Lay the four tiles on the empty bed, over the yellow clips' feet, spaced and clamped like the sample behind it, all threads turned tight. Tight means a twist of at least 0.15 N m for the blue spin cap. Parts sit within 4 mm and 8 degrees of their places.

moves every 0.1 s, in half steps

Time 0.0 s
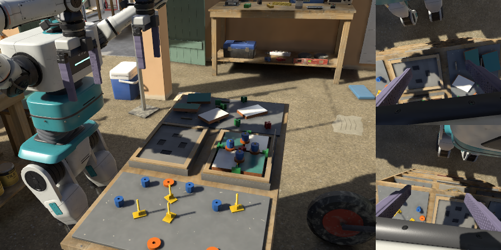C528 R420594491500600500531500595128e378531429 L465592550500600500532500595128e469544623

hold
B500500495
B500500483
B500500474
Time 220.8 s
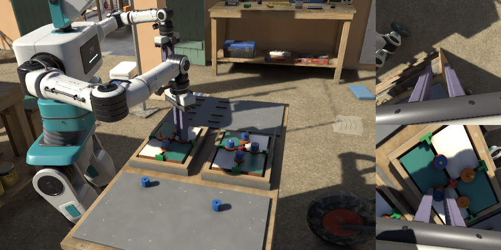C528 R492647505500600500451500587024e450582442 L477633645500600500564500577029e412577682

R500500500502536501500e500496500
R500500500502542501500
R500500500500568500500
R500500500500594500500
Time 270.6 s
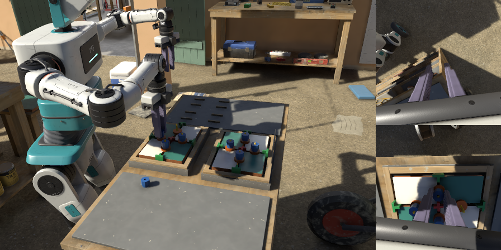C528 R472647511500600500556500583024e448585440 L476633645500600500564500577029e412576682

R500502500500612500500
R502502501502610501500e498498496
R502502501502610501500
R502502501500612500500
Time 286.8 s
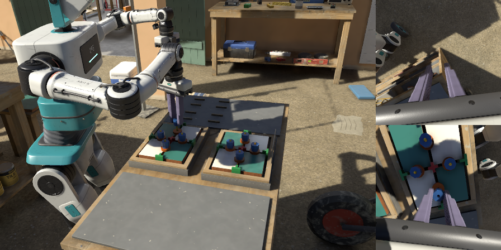C528 R487642522500600501424500565024e457587454 L477633645500600500564500577029e412576682

R498510499
R498510499
R500510500
R500510500
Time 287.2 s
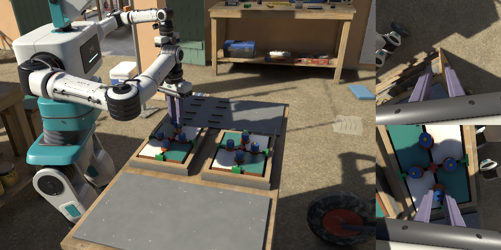C528 R487644522500600501423500564024e456588454 L477633645500600500564500577029e412576682

R500508500
R500504500
hold
hold
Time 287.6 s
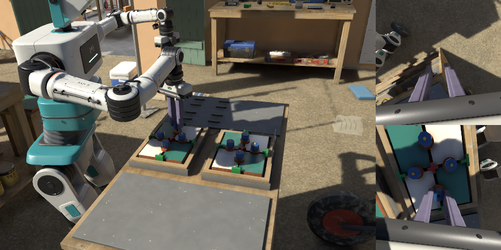C528 R487646522500600501423500564024e456588454 L477633645500600500564500577029e412576682

R500500500502548501500
R500500500502594501500
R502500501500608500500
R502500501500604500500
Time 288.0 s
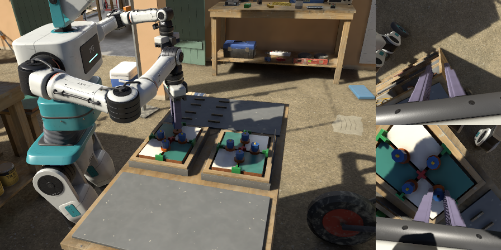C528 R487646522500600500478500598024e456589454 L476633645500600500564500577029e412576682

R500500500502580501500
R500500500502552501500
R499500502500540500500
R499500502500536500500
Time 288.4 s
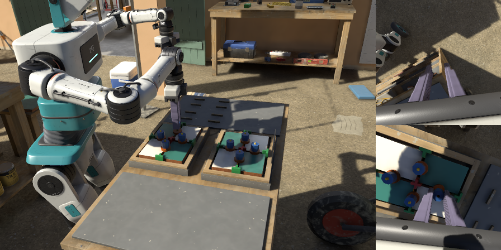C528 R487646522500600500519499598024e456590454 L477633645500600500564500577029e412576682

R499500502502536501500
R502500501502542501500
R502500501502568501500
R501500503500594500500
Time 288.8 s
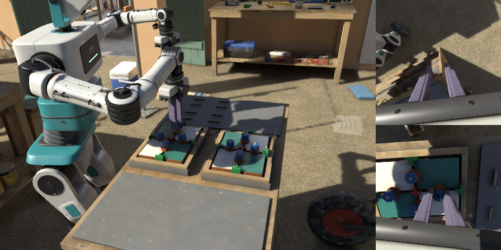C528 R487646522500600501559500581024e456591454 L476633645500600500564500577029e412576682

R501500503500608500500
R501502503502606501500
R500502500502580501500
R499500502503552499500
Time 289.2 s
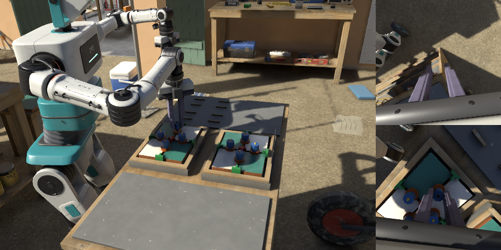C528 R487646522500600501596500526024e456592455 L477633645500600500564500577029e412576682

R499500502501538498500
R501500503500536500500
R501500503502536501500
R502500501502542501500
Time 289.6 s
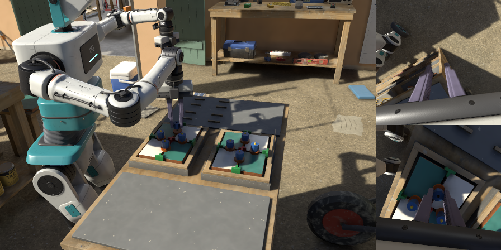C528 R487646522500600500600500502024e456593455 L477633645500600500564500577029e412576682

R502500501503568499500e499496497
R501500503502594501500e500486496
R502500501500608500500
R502500501500606500500
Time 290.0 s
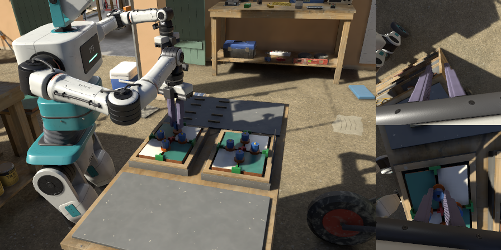C528 R487646522499600500575501434024e456591455 L477633645500600500564500577029e412576682

R502500501501580498500
R502500501501552498500
R502500501501540498500
R502500501503536499500
